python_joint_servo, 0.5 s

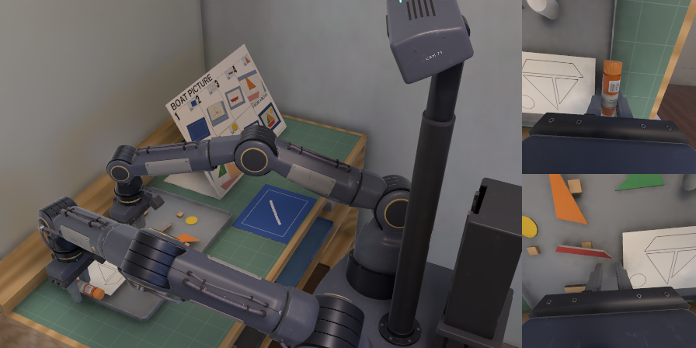R joints -24 77 -12 30 -7 81 22, 649 14 23, 0 0 -100, 0 100 0, 24. L joints 8 61 21 49 -40 77 14, 650 227 25, 0 0 -100, 0 100 0, 23. Torso joints 449. Base. Camera -156 877 1053, 37 -71 -60, -89 -45 -1
right.servo_j([-0.418, 1.340, -0.206, 0.523, -0.131, 1.407, 0.387])
right.gripper.move(0.024)
left.servo_j([0.145, 1.058, 0.373, 0.857, -0.695, 1.342, 0.243])
left.gripper.move(0.023)
torso.move(0.449)
base.move(0.000, 0.000, 0.000)

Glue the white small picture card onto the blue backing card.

right.servo_j([-0.430, 1.351, -0.205, 0.477, -0.129, 1.446, 0.397])
left.servo_j([0.124, 1.051, 0.372, 0.848, -0.688, 1.360, 0.254])
left.gripper.move(0.000)
